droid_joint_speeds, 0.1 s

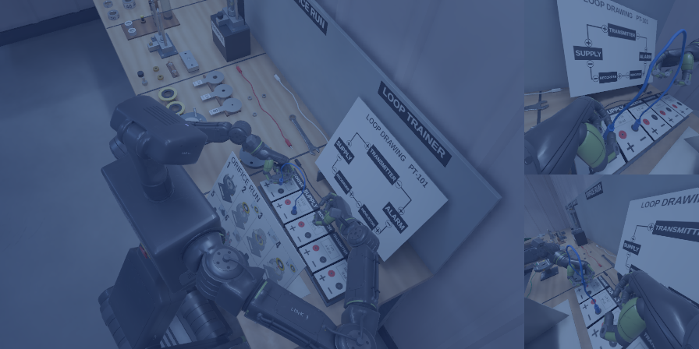R joints 70 67 -85 109 125 -36 0, 413 -134 169, -36 63 -69, 85 52 2, 16, tips 17 25 106, 17 69 108, 6 43 74, -10 40 66, -21 39 59. L joints 25 41 -41 111 72 -47 33, 415 38 96, -28 -68 -67, -93 37 0, 1, tips 16 -35 106, 19 -58 107, 7 -45 63, -10 -44 56, -22 -42 51. Torso joints 457. Base. Camera -86 -566 1294, 32 46 -82, 82 -58 -1

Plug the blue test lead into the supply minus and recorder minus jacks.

[0.00, 0.00, 0.00, 0.00, 0.00, 0.00, 0.00, 0.83, 0.000, 0.000, 0.000, 0.000, 0.000, 0.000, 0.000, 0.000, 0.000, 0.000, 0.000, 0.000, 0.000, 0.000, 0.000, -0.02, 0.01, 0.00, 0.00, 0.00, 0.02, -0.02, 1.00, 0.000, 0.000, 0.000, 0.000, 0.000, 0.000, 0.000, 0.000, 0.000, 0.000, 0.000, 0.000, 0.000, 0.000, 0.000, 0.000, 0.000, 0.000, 0.00]
